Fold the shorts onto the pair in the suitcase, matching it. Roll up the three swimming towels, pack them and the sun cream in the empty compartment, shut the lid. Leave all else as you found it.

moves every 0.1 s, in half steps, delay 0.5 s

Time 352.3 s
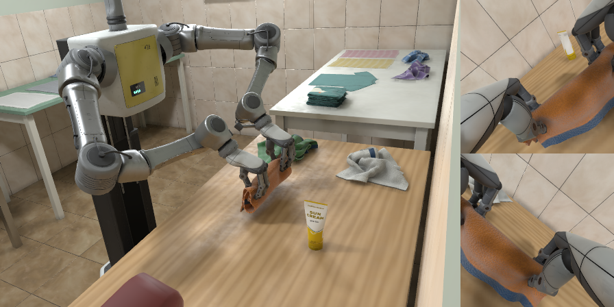C524 R509650504510599496590489459011t515529634i526555636m507556638r489553632e407601465 L531650542509599494420511559010t515471635i526445636m508445637r489446632e530560636

R457496440494500485500t507548478 L458496442492500488500t507449476e473532437
R458496442492500486500t507548478 L458496443490500488500t507449477e472526441
R459500445492498488500t507548478 L459498447490500488500t507449477e468528441
R461500447494500487500t507548478 L462500451490500488500t507449477e467528445
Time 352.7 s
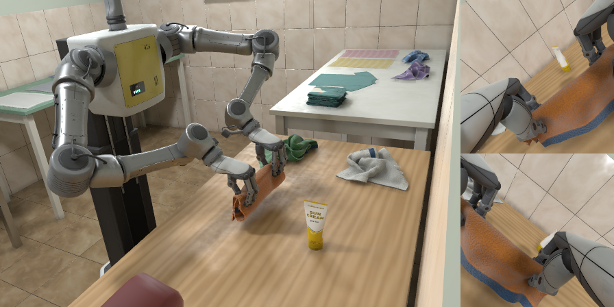C524 R501648491520598491589479459010t515529634i526556636m507557638r489554633e392598459 L523648530517598487421521558010t515471635i527445636m508445637r489446632e527565625

R462500449494500485500t507548478 L462500451490500488500t507450477e466526448
R462502449494500485500t507548478 L462502451490500488500t507450477e464524450
R462504449494500487500t507548478 L462504451490500488500t507450477e460526449
R462504451494500487500t507547478 L463504453492500488500t507450477e457530452
